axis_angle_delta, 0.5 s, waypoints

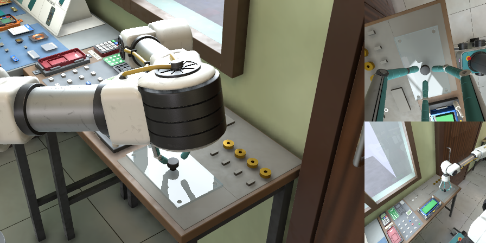R 472 -170 54, 0 0 -100, -77 64 0, 38, tips 0 -25 199, 22 13 199, -22 13 199. Base. Camera 42 -926 782, 42 69 -59, 86 -51 1

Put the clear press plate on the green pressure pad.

position: 0.0 -0.1 -2.3; rotation: 0.43 0.90 0.04 0.3; gripper: 3.8; thumb: 0.0 0.0 0.0; index: 0.0 0.0 0.0; middle: 0.0 0.0 0.0
base: 0.0 0.0 0.0
